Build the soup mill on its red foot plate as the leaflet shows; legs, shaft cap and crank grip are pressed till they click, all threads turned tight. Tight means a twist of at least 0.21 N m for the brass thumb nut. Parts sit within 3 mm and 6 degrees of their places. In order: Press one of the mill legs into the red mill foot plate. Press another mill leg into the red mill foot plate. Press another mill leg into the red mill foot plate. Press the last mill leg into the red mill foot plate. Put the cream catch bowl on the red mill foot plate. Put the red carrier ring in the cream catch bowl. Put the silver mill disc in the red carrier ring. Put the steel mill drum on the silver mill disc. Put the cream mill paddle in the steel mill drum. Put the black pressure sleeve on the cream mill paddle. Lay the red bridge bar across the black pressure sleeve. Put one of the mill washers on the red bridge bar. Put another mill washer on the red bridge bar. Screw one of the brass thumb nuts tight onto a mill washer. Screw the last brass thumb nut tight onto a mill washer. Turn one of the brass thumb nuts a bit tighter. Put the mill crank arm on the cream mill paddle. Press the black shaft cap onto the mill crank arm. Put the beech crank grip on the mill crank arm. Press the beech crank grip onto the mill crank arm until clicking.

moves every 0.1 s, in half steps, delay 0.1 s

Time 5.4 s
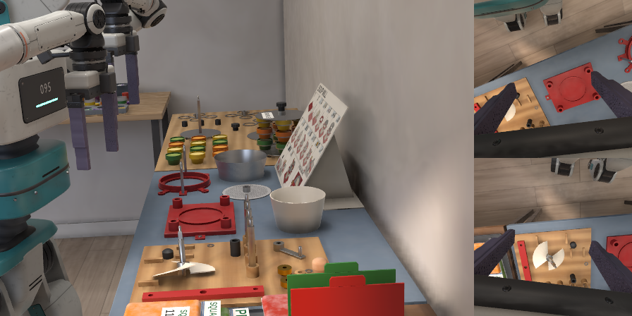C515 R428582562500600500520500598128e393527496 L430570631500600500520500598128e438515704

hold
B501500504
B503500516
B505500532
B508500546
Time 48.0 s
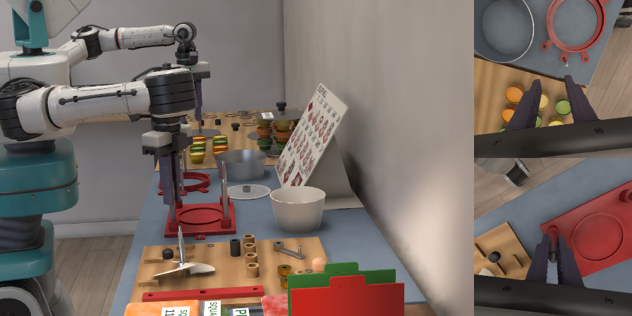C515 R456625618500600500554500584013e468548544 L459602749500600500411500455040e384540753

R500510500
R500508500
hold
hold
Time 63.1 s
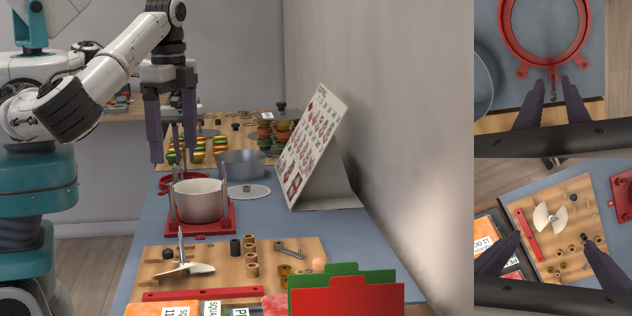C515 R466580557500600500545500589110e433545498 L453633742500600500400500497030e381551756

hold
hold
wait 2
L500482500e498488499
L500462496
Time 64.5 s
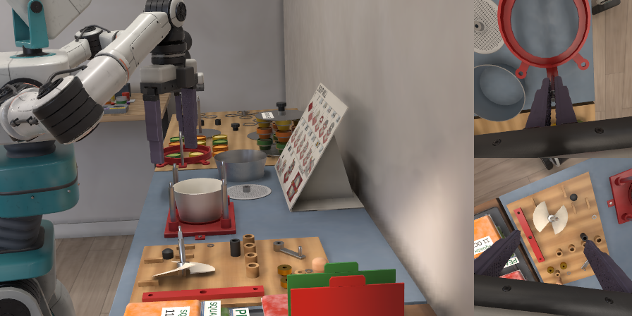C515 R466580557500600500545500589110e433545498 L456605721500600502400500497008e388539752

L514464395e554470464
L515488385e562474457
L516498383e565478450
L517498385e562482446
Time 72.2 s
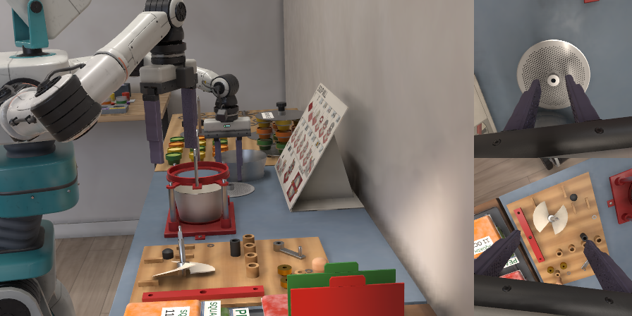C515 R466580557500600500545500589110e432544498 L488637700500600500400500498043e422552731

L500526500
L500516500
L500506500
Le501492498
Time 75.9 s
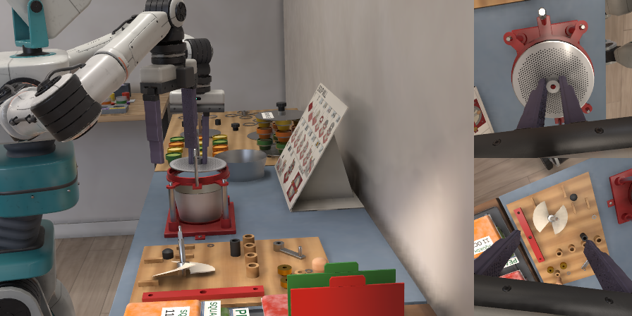C515 R466580557500600500545500589110e432544498 L471607639495600500400495497021e433531702

hold
L500500500
L498506499
L496510498
L498510499
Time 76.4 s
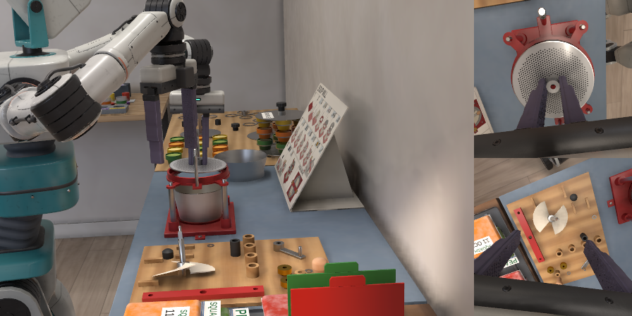C515 R466580557500600500545500589110e432544498 L470607639495600499400495497021e433531702

L500510500
L500510500
L500510500
L502510501501500498500
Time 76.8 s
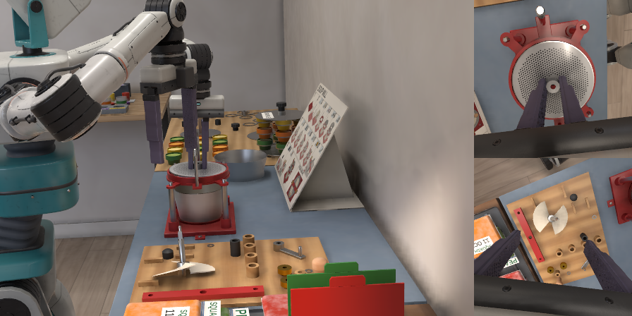C515 R466580557500600500545500589110e432544498 L470610639495600500400495497021e434533702

L502510501500500496500
L501510498501500494500
L498508499501500494500
L498504499
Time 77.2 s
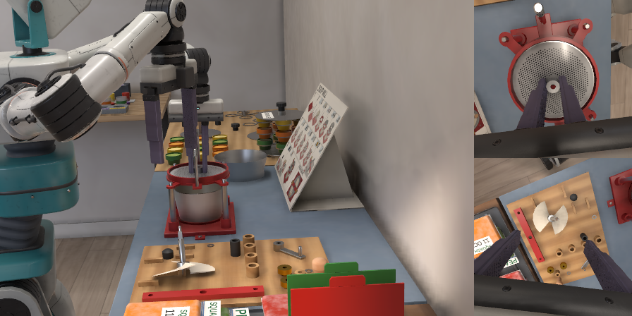C515 R466580557500600500545500589110e432544498 L470612639498600500400498497021e434533702

hold
hold
L500502500500500500513
hold
hold
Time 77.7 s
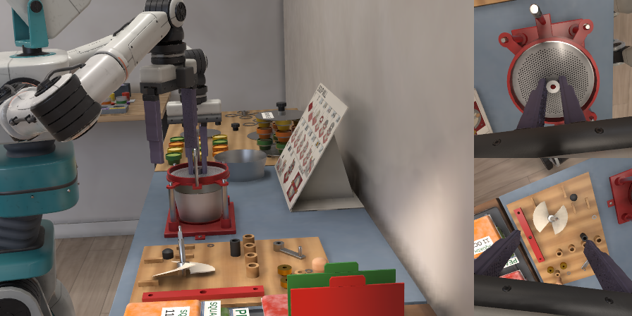C515 R466580557500600500545500589110e432544498 L470613638500600500400500497021e433533703

hold
hold
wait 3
L500480500
L500460504500500500497
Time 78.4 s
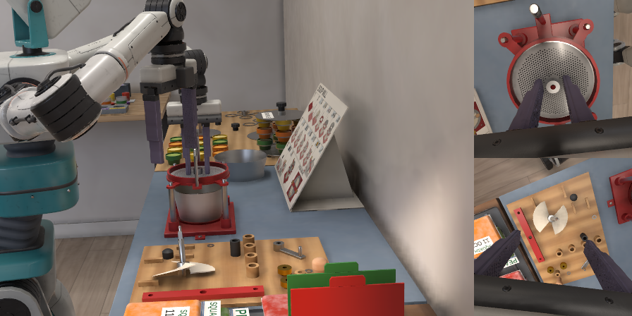C515 R466580557500600500545500589110e432544498 L470612638500600500400500497034e433532702

L502442523501500498500
L504432547499500497500
L504426569500500496500
L505428585500500496497
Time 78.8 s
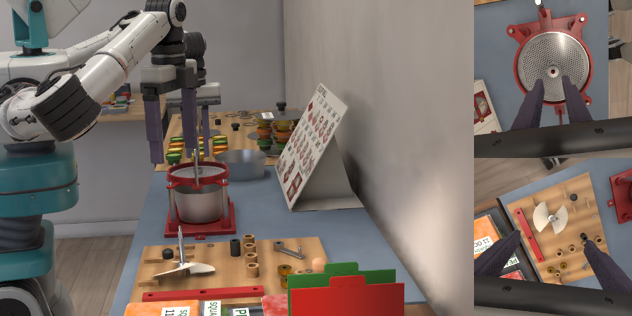C515 R466580557500600500545500589110e432544498 L471601644501600500400501497031e430528707

L506440597500500496500e452476565
L507460604501500494500
L508500605501500494500
L508536605503500495500
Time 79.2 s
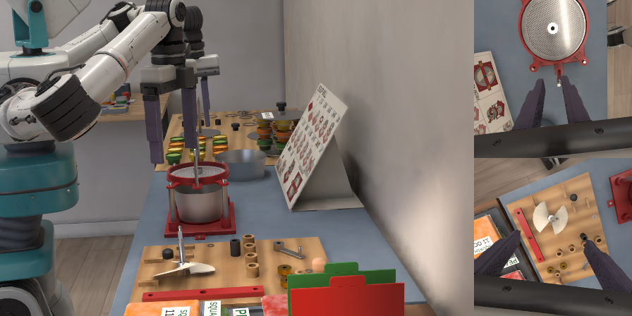C515 R466580557500600500545500589110e432544498 L472588667507600499400507497028e417524726

L507556604503500495500
L505560603501500494500
L507558604501500494500
L507558604501500494500e451534549
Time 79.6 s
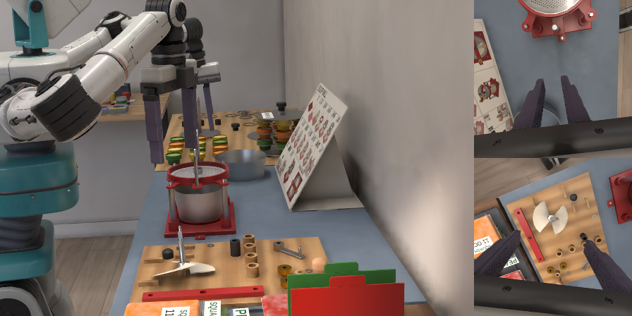C515 R466580557500600500545500589110e432544498 L473598687511599500401511497028e409531737

L506560601501500494500e452532543
L507558602501500494500e454536539
L507558602501498494500e456538534
L507556599502498492500e460532527
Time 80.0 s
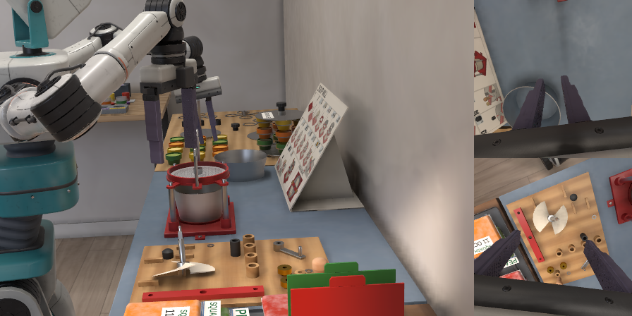C515 R466580557500600500545500589110e432544498 L474611710515599500401515497028e399539747

L507550590501500494500
L505542576500500496500
L504532555502500496500
L502520537502500496500
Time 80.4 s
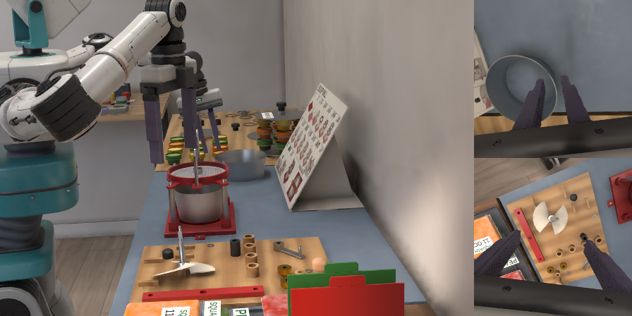C515 R466580557500600500545500589110e432544498 L476623730520598500402520497028e391546752

L502510519
hold
hold
hold
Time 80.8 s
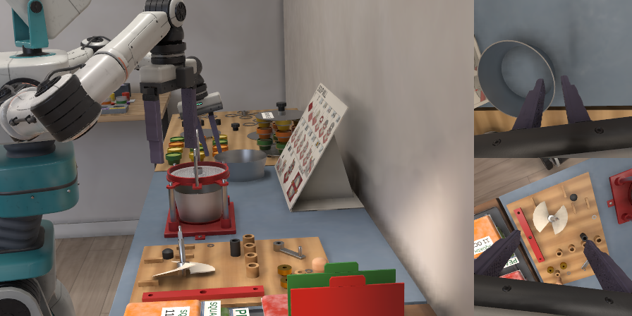C515 R466580557500600500545500589110e432544498 L476626735521598500402521497028e390548753

hold
L502514501
L504528500
L504538500
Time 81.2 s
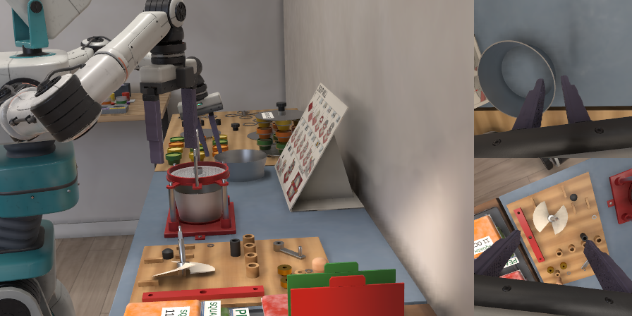C515 R466580557500600500545500589110e432544498 L476628735521598501402521497028e391549753

L507538499
L506532501
L506524501
L504512500
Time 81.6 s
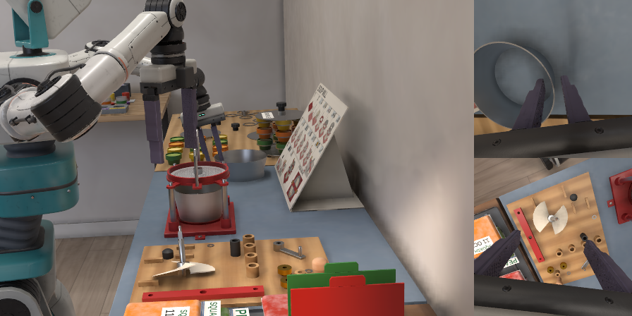C515 R466580557500600500545500589110e432544498 L477635735521598500402521497028e392551752

hold
L500500500
L500500500500500500472
hold
hold
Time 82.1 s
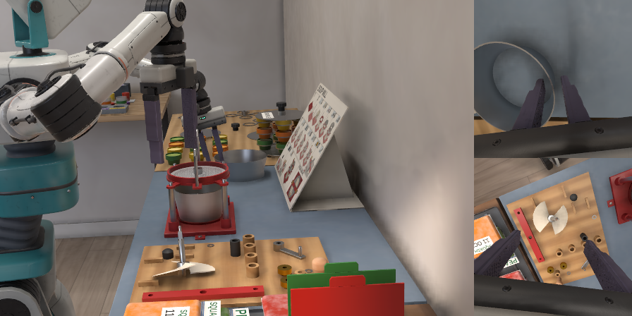C515 R466580557500600500545500589110e432544498 L478636735521598501402521497028e393552752

hold
hold
hold
hold
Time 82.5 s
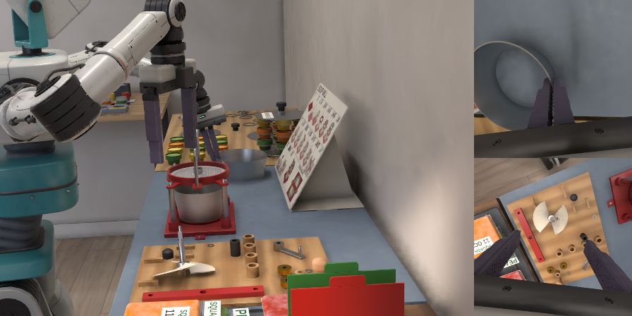C515 R466580557500600500545500589110e432544498 L479635735523597501403523497004e392551752

hold
hold
L496488500
L495468497
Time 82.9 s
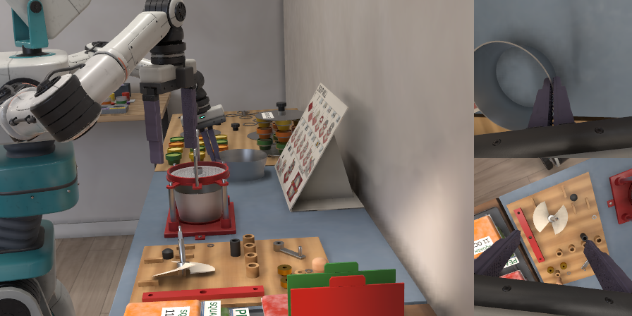C515 R466580557500600500545500589110e432544498 L478635735523597501403523497003e392552752

L498446490
L495432478e491470500
L488424452
L482422428
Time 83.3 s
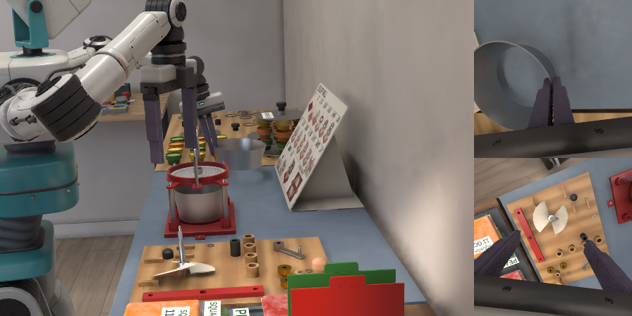C515 R466580557500600500545500589110e432544498 L477623732521598501402521497003e392547752

L479420416
L478418413
L477416412
L477416412e517454479
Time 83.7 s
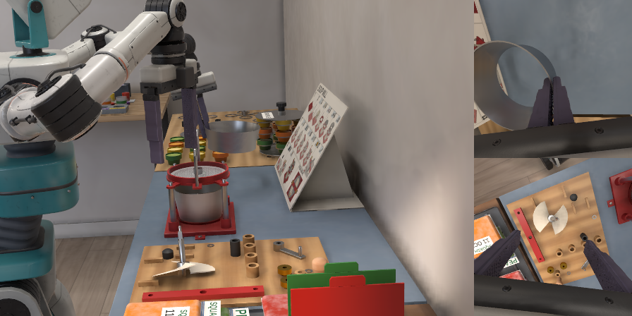C515 R466580557500600500545500589110e432544498 L472605713521598501402521497003e392540750

L479418412e520450474
L479418412e521450470
L477418412e521450466
L477420412e524450461
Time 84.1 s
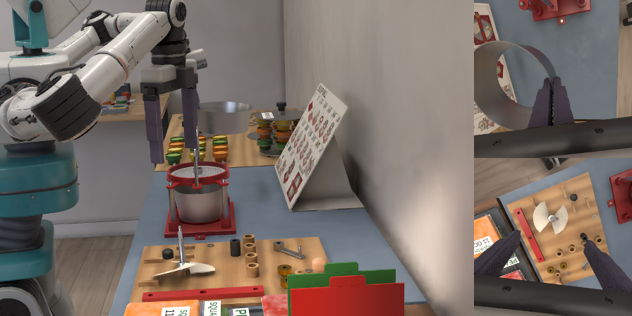C515 R466580557500600500545500589110e432544498 L467587694521598501402521497003e397529745

L476442403e529454456
L475466394e534458450
L471484387e537462443
L468494384e538464436
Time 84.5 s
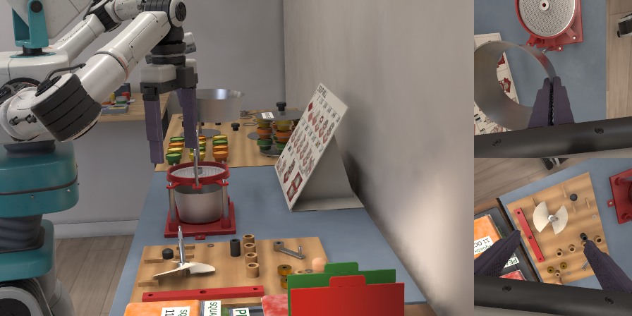C515 R466580557500600500545500589110e432544498 L461576668521598501402521497003e406516730

L469500382e538466427
L470504385e536470424
L476528405e534484436
L483556431e532502453
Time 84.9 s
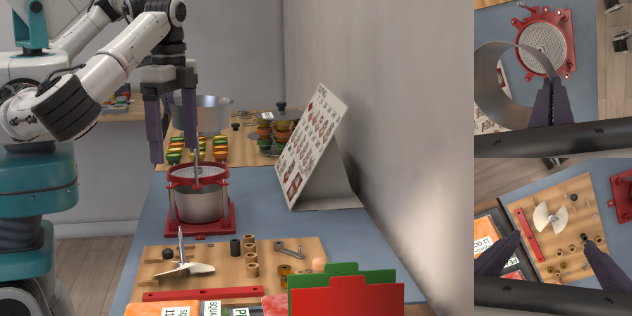C515 R466580557500600500545500589110e432544498 L455577646521598501402521497003e413511717

L490576462e529516472
L497582483e526522488
L499566493
L499544497
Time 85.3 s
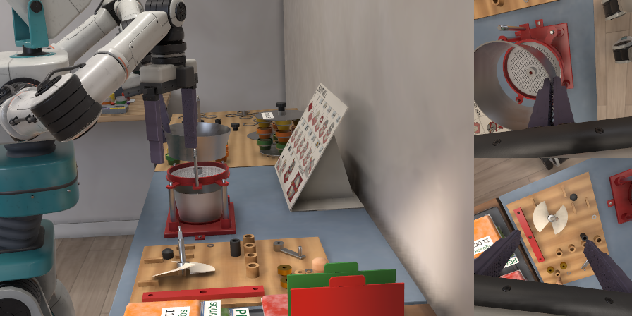C515 R466580557500600500545500589110e432544498 L453594638520598501402520497003e420513709

L500520500
hold
hold
hold
L500498500499500497500
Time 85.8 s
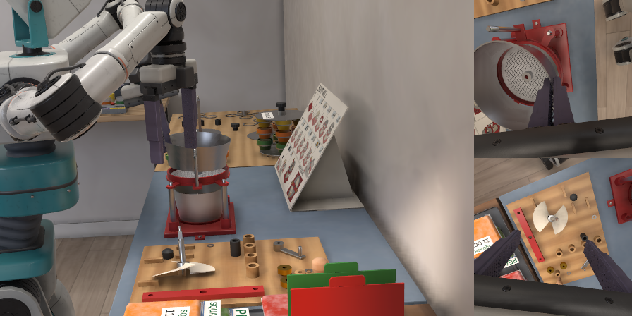C515 R466580557500600500545500589110e432544498 L453598638521598501402521497003e422515709

L500502500
L499506502499500497500
L497508501
L497508501500500496500
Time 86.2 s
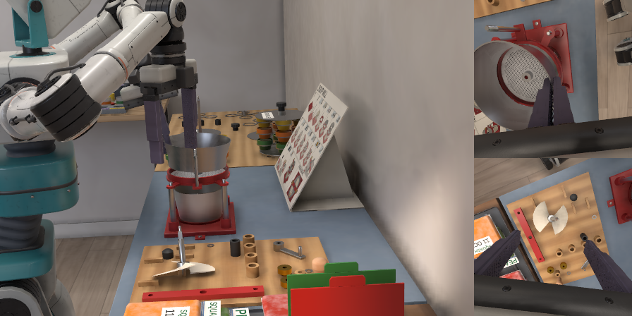C515 R466580557500600500545500589110e432544498 L453599638522598500402522497003e422515709

L498510499
L501510498
L503510499
L502510501
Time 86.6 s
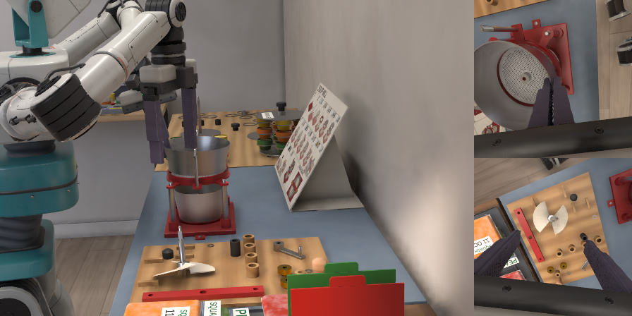C515 R466580557500600500545500589110e432544498 L453601638523597500403523497003e422516709

L500510500
L500510500500500496500
L498510499
L498508499501500494500
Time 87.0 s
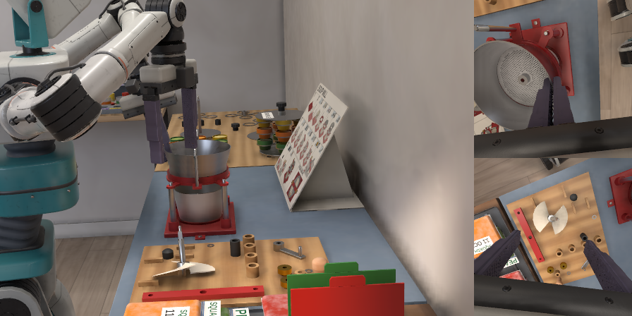C515 R466580557500600500545500589110e432544498 L453604638524597500403524497003e423517709

L498508499501500494500
L498508499499500493500
hold
L500500500
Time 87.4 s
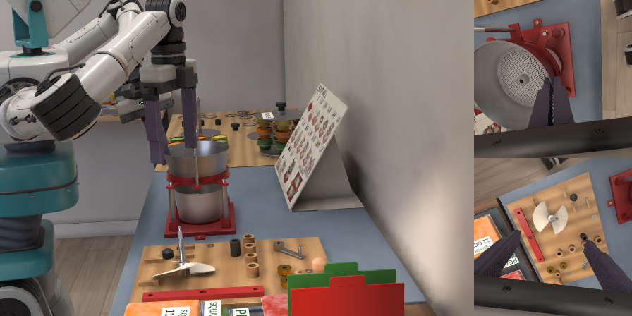C515 R466580557500600500545500589110e432544498 L452605638529596500404529497003e423516708

L502500501501500503500
hold
L500500500
hold
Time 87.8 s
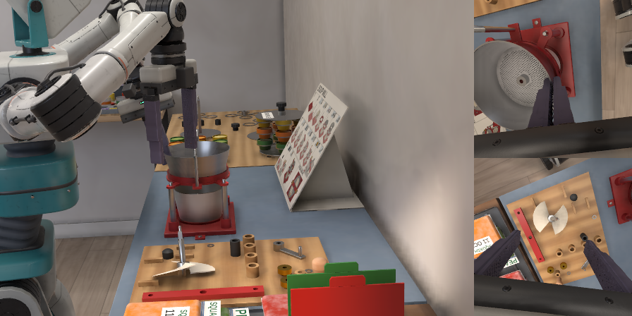C515 R466580557500600500545500589110e432544498 L452605638527596500404527497003e423517708

hold
L500500500500500500512
hold
hold
hold
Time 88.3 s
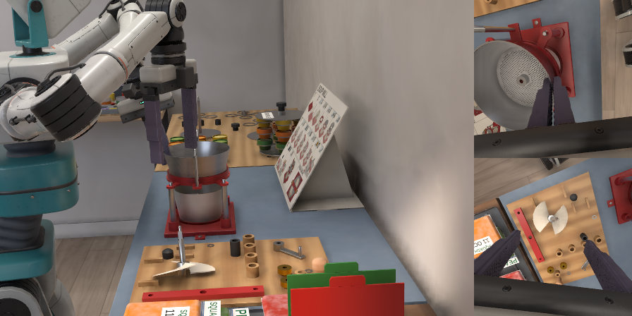C515 R466580557500600500545500589110e432544498 L452605638527596500404527497014e423517708

hold
L502500501
L502500501499500502500
hold
L500500500500500500500
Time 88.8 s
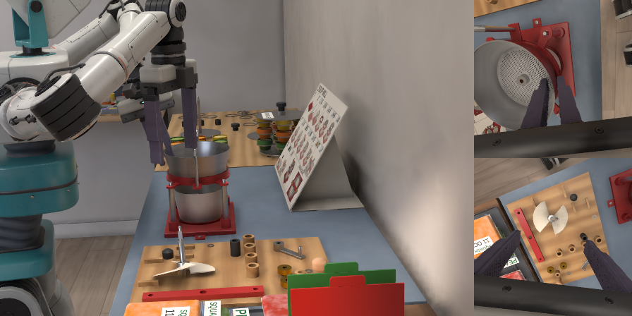C515 R466580557500600500545500589110e432544498 L453605638527596500404527497015e423517708

hold
R500500500500500500491
R499510502498500499500 L496488500
R498526504494502499473 L491470500500500500525
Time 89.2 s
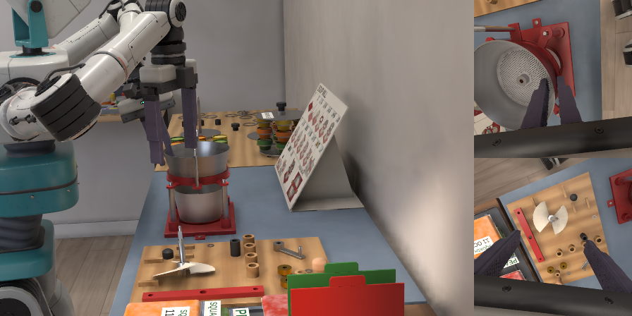C515 R466580557500600500545500589110e432544498 L453605638527596500404527497015e423517708

R498546508487502498500 L489460513500498500500
R498564513484502496465 L491460531501496503500
R496578516480504495500 L500470563500494504500
R496590516477506493479 L507486595499490506500
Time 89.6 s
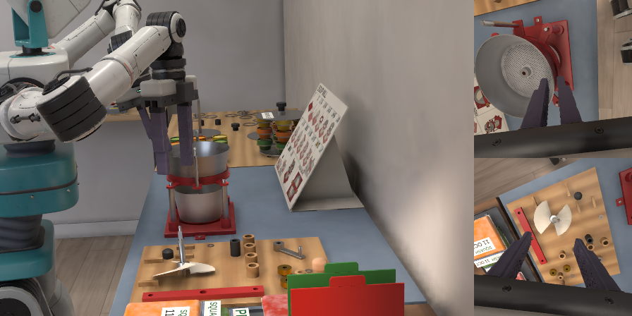C515 R466590559502600492547507588062e435545500 L451598641527596501404527495016e419514712

R496588516477506493500 L509500616500486509500
R496576513480506495493e543502535 L511506622500486509500e442528585
R497558510486506497500 L510508619500486509500e439530577
R496540507490504497500 L511508617500486509500e440532566
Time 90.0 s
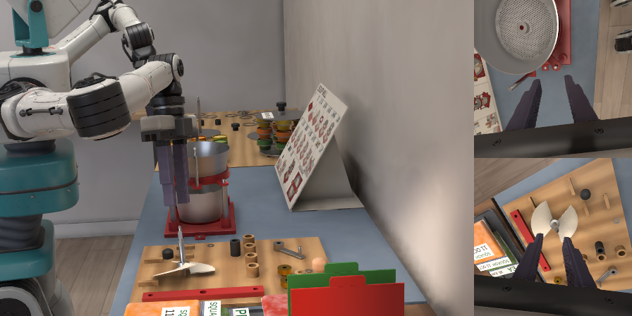C515 R465608562505597474551519584034e444546506 L452596665521598502403521486040e408519732

R497522505 L510510619500486509500
R501508503 L510508619501486507500
L510508619501486507500
L513508618500486509500
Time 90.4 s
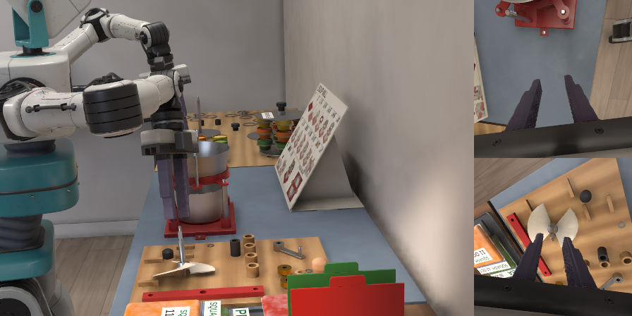C515 R465614564506595470553522582034e448547510 L455598695514599502404514475040e391530748

L511510617500486509500e461524525
L511510617498488508500e466520519
L511508617499488506500e476516513
L511508617501486507500
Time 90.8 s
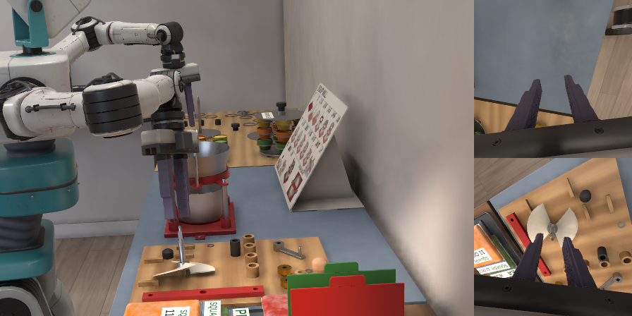C515 R465614563506595470553522582034e448547510 L457600717507600501406507466040e385534752

L511506608499486506500
L509506594499488506500
L508506573500492504500
L506504550501494503500
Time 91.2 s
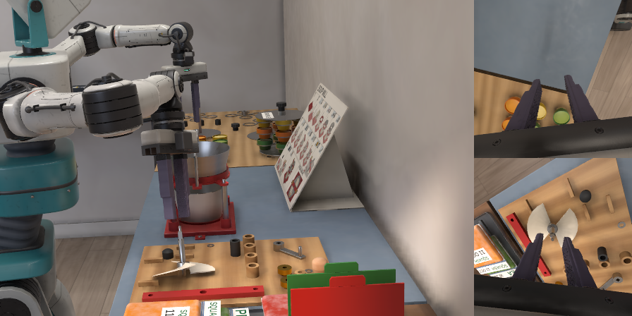C515 R465614563506595470553522582034e448547510 L458602741502600500410501457040e383538753

L505502527
L504498511
L502498501
hold
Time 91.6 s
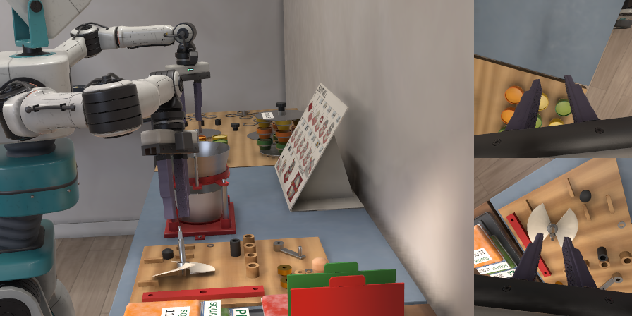C515 R465614563506595470553522582034e448547510 L459603749500600499411500455040e384538753

hold
R502508496
R504522491
R505538485 L500500500
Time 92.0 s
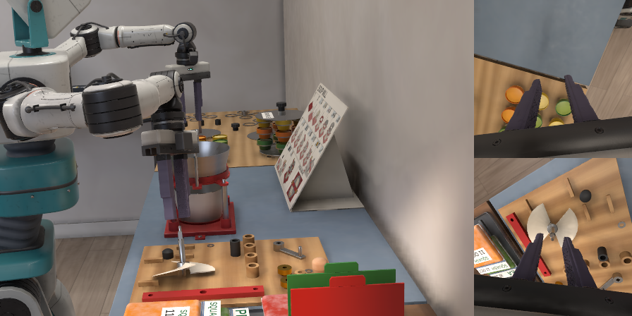C515 R465615563506595470553522582034e448548509 L459603749501600500411500455040e384538753

R504550482
R504552484
R503546486
R503534490
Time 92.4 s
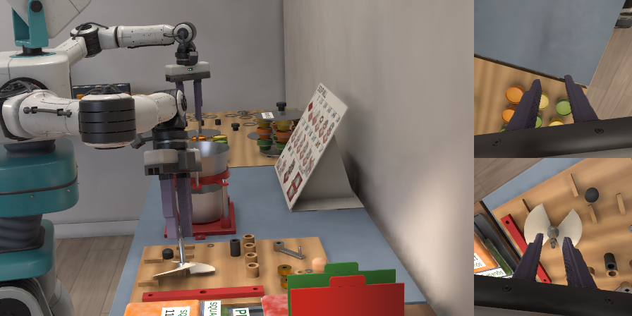C515 R466625560506595470553523582034e446552507 L459603749501600500411501455040e384538753

R502526492
R501518494
hold
hold
